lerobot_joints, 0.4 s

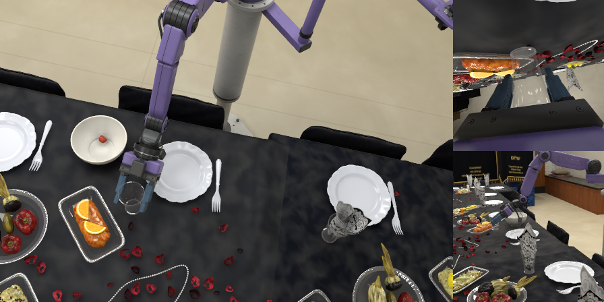R joints -7 -26 71 86 -6 -32 5, 617 356 829, 65 50 -57, -59 80 3, 59. Camera 784 768 1919, -37 -32 -87, -81 58 13
{"j1.pos": -7.5, "j2.pos": -26.4, "j3.pos": 71.2, "j4.pos": 85.8, "j5.pos": -5.6, "j6.pos": -32.4, "j7.pos": 4.6, "grip.pos": 62}

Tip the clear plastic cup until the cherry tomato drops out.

{"j1.pos": -8.7, "j2.pos": -25.4, "j3.pos": 76.9, "j4.pos": 81.0, "j5.pos": -5.4, "j6.pos": -33.0, "j7.pos": 2.9, "grip.pos": 56}
